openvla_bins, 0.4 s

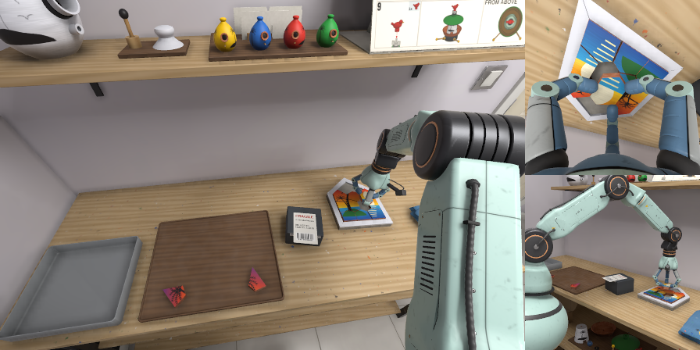R 380 86 820, -1 71 70, -100 5 -6, 40, tips 0 -31 133, 24 13 132, -23 13 132. Base. Head -8 45. Camera 717, 0 -71 -71

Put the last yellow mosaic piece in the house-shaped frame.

134 141 143 128 128 128 46 128 128 128 128 128 128 128 128 128 128 128 128 128 128
